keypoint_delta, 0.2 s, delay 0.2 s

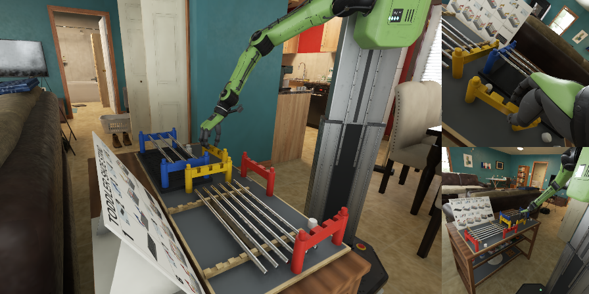R -33 340 961, 2 100 1, -82 3 -57, 29, tips 15 25 125, 24 68 126, 7 69 126, -10 40 66. Base. Camera 441, 1 34 94, 100 -3 0

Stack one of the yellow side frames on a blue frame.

R503518502499502499492500493t500499500i500500500m500500500r500500500
